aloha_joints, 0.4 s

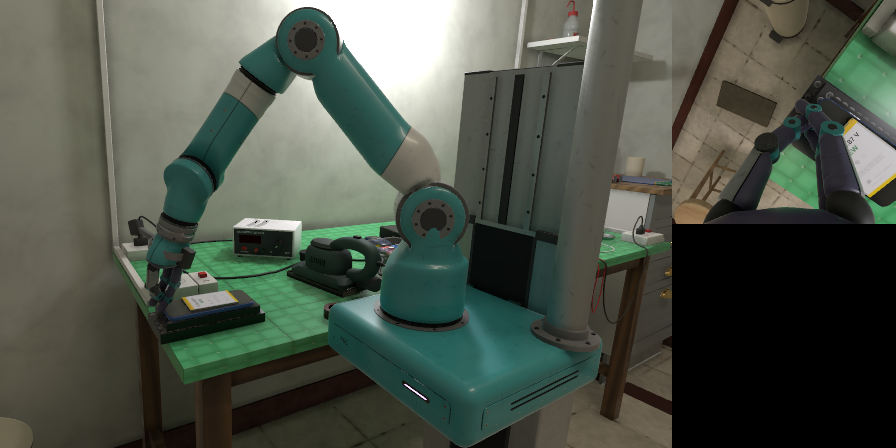R joints 39 32 113 -3 16 101, 405 -277 63, 28 -22 -94, -80 -59 -10, 0, tips 0 21 115, 10 18 129, -10 19 130. Torso joints 447. Camera 547 470 360, -55 -81 -21, -83 55 4
[0.677, 0.562, 1.976, -0.058, 0.282, 1.760, 0.00, 0.000, 0.021, 0.115, 0.010, 0.018, 0.129, -0.010, 0.019, 0.130, 0.447]

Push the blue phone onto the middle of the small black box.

[0.670, 0.554, 1.960, -0.080, 0.311, 1.775, 0.00, 0.000, 0.026, 0.111, 0.010, 0.014, 0.129, -0.010, 0.016, 0.129, 0.447]
